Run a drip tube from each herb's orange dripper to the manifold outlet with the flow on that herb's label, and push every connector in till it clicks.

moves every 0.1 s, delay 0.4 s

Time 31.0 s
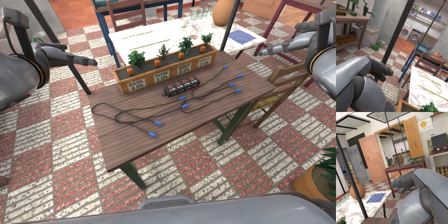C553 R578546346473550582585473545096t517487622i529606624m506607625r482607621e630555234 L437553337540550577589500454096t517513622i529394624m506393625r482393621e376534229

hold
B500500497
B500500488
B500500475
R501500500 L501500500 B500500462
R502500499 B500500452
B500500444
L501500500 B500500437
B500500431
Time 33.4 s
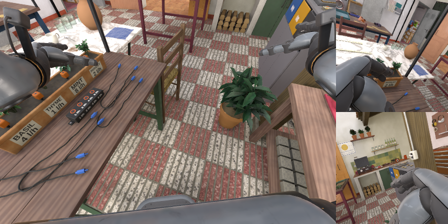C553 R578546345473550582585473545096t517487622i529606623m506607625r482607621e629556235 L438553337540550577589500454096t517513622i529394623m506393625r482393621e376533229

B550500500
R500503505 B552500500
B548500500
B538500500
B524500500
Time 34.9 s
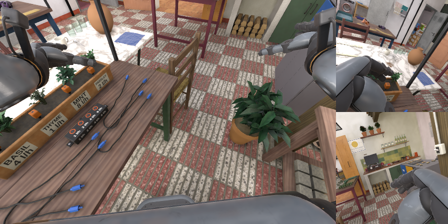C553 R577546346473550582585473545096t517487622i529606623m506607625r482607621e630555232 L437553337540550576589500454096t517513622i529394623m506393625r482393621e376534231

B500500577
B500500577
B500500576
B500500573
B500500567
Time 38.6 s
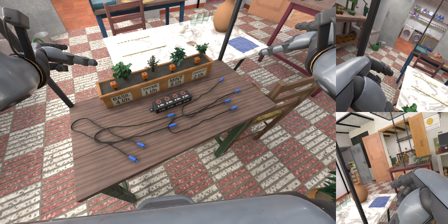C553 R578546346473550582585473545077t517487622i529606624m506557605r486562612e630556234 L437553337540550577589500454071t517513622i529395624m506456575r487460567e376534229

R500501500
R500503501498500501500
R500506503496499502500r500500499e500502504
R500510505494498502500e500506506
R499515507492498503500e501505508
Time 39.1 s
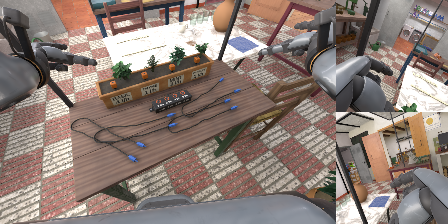C553 R578546346473550582585473545071t517487622i529605624m506544576r487540568e630556234 L437553337540550577589500454071t517513622i529395624m506456575r487460567e376534229

R498518508490497504500e500505511
R496521509488496505500e501506512
R494524509487495506500e499507515
R492527510485493506500e499508517
R490529509483492507500e499507518
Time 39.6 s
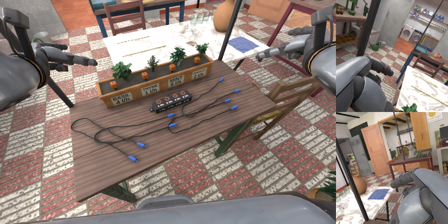C553 R577551347470556577585480548071t517487622i529605624m506544575r487540567e630557237 L437553337540550577589500454071t517513622i529395624m506456575r487460567e376534229

R487529509483491507500e498506521
R485529508482489507500e499505520
R483529507481488507500e497504524
R481527506482487508500e497504523
R481525505482486508500e496502524
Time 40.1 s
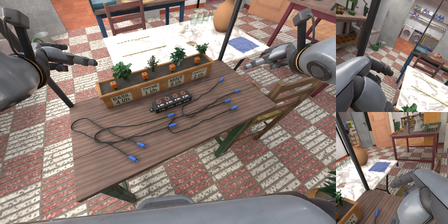C553 R573565352455570555580504560071t517487622i529605624m506544575r487540567e629561246 L437553337540550577589500454071t517513622i529395624m506456575r487460567e376534229

R481523504482486508500e496500524
R482519504483486508500e495497525
R484516504485486509500e494496524
R486513504486486509500e494496522
R489510505487488508500e493494523
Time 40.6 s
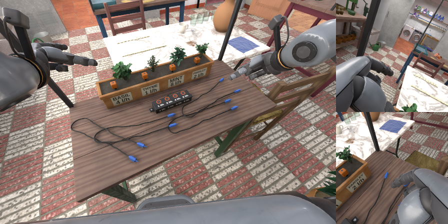C553 R563581354437576516562537570071t517487622i529605624m506544575r487540567e627562259 L437553337540550577589500454071t517513622i529395624m506456575r487460567e376534229

R492507507488489508500e493491522
R496504509490490508500e493489520
R499501510492492508500e493489518
R502499510494493508500e494488515
R505496511495495507500e494487514
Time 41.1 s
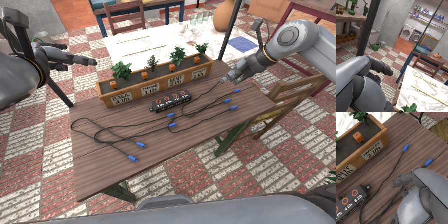C553 R554588355427564477535565567071t517487622i529605624m506544575r487540567e624560272 L437553337540550577589500454071t517513622i529395624m506456575r487460567e376534229

R507494513496496506500e494486512
R508493513498497506500e494489512
R510492513499498505500e495490509
R511492512500499504500e496488507
R511491511501499504500e497490505
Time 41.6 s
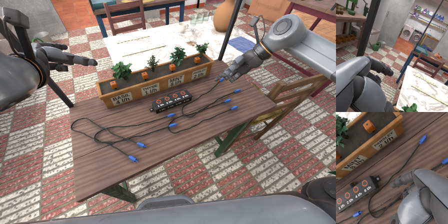C553 R554588360423548457515578561071t517487622i529605624m506544575r487540567e620553282 L437553337540550577589500454071t517513622i529395624m506456575r487460567e376534229

R510490510501500503500e497490504
R509492508501500502500e497492504
R508493507501500502500e498493502
R507494505501500502500e499496501
R505496503e499497501
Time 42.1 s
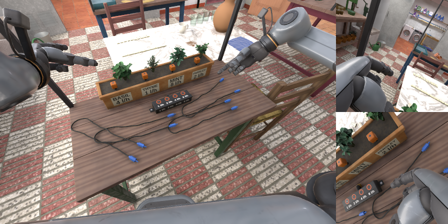C553 R559583367421539453504580560071t517487622i529605624m506544575r487540567e616547288 L437553337540550577589500454071t517513622i529395624m506456575r487460567e376534229

R502499501501500500500
R500499501
hold
hold
hold
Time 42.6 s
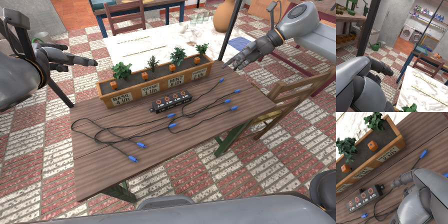C553 R563579371419537454501579561071t517487622i529605624m506544575r487540567e615544289 L437553337540550577589500454071t517513622i529395624m506456575r487460567e376534229

L499501500499499498500
L495504501498497494500
L491509502495493488500e497511503
L487516502492490482500e497516504
L485522503489486476500e496518505
L487530501485483471500e497523510
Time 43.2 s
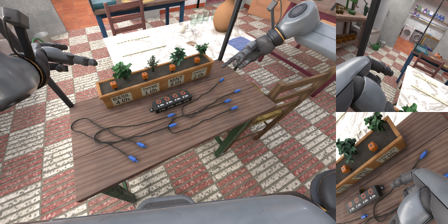C553 R563579371419538454502579562071t517487622i529605624m506544575r487540567e615544289 L437553337540550576589498454071t517513622i529395624m506456575r487460567e376534229

L492536500481482467500e497527512
L499542498477480465500e499529516
L508546494473480464500e502532522
L519548490469480465500e503534524
L529546486465482468500e507532530
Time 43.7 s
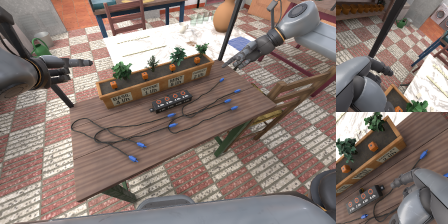C553 R563579371419538454502579562071t517487622i529605624m506544575r487540567e615544289 L431564338543547577588457478071t517513622i529395624m506456575r487460567e374543232

L538542482462484473500e511531535
L543537477460487478500e514528536
L545530473459491483500e517523536
L544522472460494489500e520520537
L541515471462497494500e521515536
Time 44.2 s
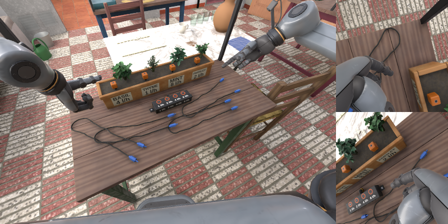C553 R563579371419538454502579562071t517487622i529605624m506544575r487540567e615544289 L438589334549555567538417541071t517513622i529395624m506456575r487460567e375561245

L535510472465499499500e521510533
L529506475469501502500e521507530
L523503479473502504500e520505526
L517501483478503505500e518503522
L512500487484503505500e514501516
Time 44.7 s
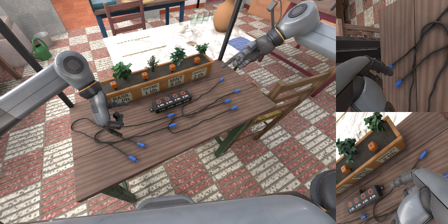C553 R563579371419538454502579562071t517487622i529605624m506544575r487540567e615544289 L463605319560576525507465593071t517513622i529395624m506456575r487460567e385573265

L508500491490502504500e509501510
L504500495495501502500e505501505
L501500498498500501500e502500502
hold
hold
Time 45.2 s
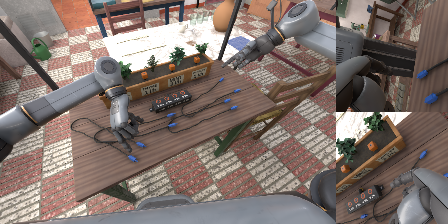C553 R563579371419538454502579562071t517487622i529605624m506544575r487540567e615544289 L474607307554583484510512599071t517513622i529395624m506456575r487460567e395575278

Ri500499501 L500501500i500501501
Rt500506502i499489502 L500507500t500494502i499511502e499497501
Rt500511502i498483500 L500513500t500489502i498517500e498494501
Rt500512501 L499515500t500488501e499497500
Rt500511499i499490492 L499514499t500489499i499510492e500502499
